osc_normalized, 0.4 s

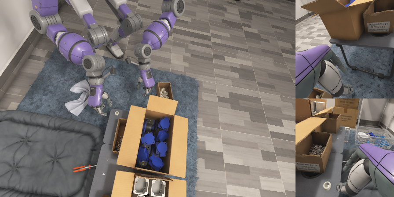R 531 -264 294, 41 21 -89, 52 -85 4, 19, tips 15 23 124, 15 70 125, 7 43 71, -10 41 64. L 522 -47 247, -1 -24 -97, -100 -1 1, 20, tips 15 -22 124, 15 -71 125, 7 -44 74, -10 -40 66. Camera 795 -353 970, -27 38 -89, 61 78 15

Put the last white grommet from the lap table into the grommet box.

[-0.176, -0.462, 0.200, 0.000, 0.000, 0.000, 0.59, 0.000, 0.000, 0.000, 0.000, 0.000, 0.000, 0.001, 0.000, 0.015, 0.000, 0.000, 0.006, 0.001, -0.293, 0.118, -0.149, -0.045, 0.142, 0.58, 0.000, 0.000, 0.000, 0.000, 0.000, 0.000, 0.000, 0.000, 0.000, 0.000, 0.000, 0.000]
